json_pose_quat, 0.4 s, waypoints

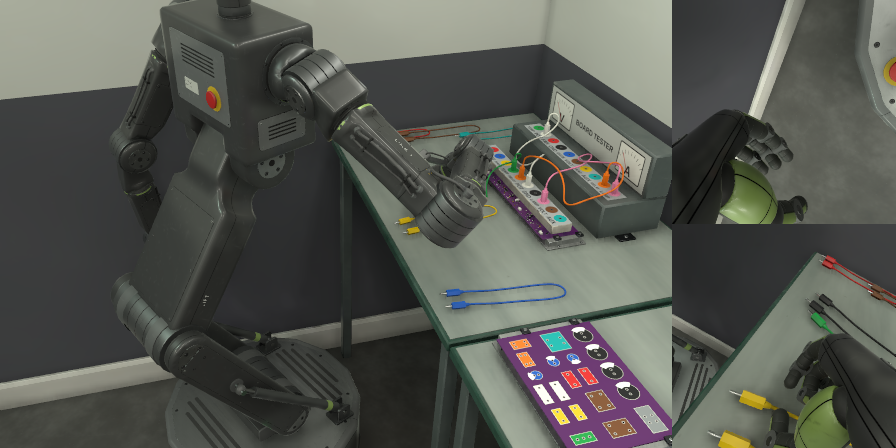R 316 -209 825, -26 9 -96, 34 94 0, 12, tips 17 28 106, 18 66 108, 6 44 75, -10 41 66, -21 39 60. L -161 303 439, -69 -32 -65, -40 -58 71, 36, tips 15 -21 124, 21 -72 126, 4 -73 125, -12 -73 122, -27 -75 109. Base. Camera -649 -1121 1668, 52 65 -55, 77 -63 -1
{"right": {"position": [0.316, -0.209, 0.825], "rotation": [0.137, -0.172, -0.975, -0.024], "gripper": 0.012, "thumb": [0.017, 0.028, 0.106], "index": [0.018, 0.066, 0.108], "middle": [0.006, 0.044, 0.075], "ring": [-0.010, 0.041, 0.066], "little": [-0.021, 0.039, 0.060]}, "left": {"position": [-0.161, 0.303, 0.439], "rotation": [0.304, 0.843, -0.339, -0.285], "gripper": 0.036, "thumb": [0.015, -0.021, 0.124], "index": [0.021, -0.072, 0.126], "middle": [0.004, -0.073, 0.125], "ring": [-0.012, -0.073, 0.122], "little": [-0.027, -0.075, 0.109]}, "base": [0.000, 0.000, 0.000]}

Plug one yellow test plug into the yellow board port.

{"right": {"position": [0.299, -0.193, 0.801], "rotation": [0.139, -0.144, -0.980, -0.020], "thumb": [0.017, 0.027, 0.106], "index": [0.017, 0.066, 0.108], "little": [-0.022, 0.039, 0.059]}, "left": {"rotation": [0.306, 0.842, -0.342, -0.285], "gripper": 0.037, "index": [0.021, -0.072, 0.125], "little": [-0.027, -0.076, 0.110]}, "base": [0.000, 0.000, -0.001]}
